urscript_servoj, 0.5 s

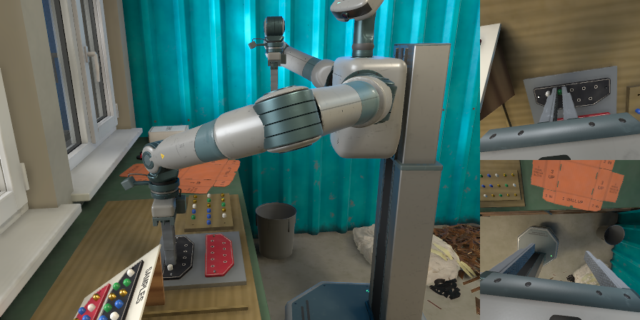R joints 110 57 -67 141 -51 104 -88, 322 -264 335, 0 0 -100, 0 -100 0, 128. L joints 99 63 -117 100 91 -70 46, 563 446 41, 0 0 -100, 17 -98 0, 11. Torso joints 635. Base. Camera 300 1240 537, 10 -95 -29, -99 -10 -3
servoj([1.9240, 0.9968, -1.1744, 2.4676, -0.8882, 1.8208, -1.5422]) # right
rq_move(0) # right
servoj([1.7311, 1.1022, -2.0505, 1.7502, 1.5860, -1.2268, 0.8020]) # left
rq_move(232) # left
set_torso([0.635])
set_base([0.000, 0.000, 0.0000])

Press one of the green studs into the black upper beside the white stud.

servoj([1.9268, 0.9984, -1.1722, 2.4718, -0.8847, 1.8195, -1.5390]) # right
servoj([1.7391, 1.1071, -2.0501, 1.7683, 1.5811, -1.2352, 0.8164]) # left
rq_move(203) # left
set_torso([0.636])
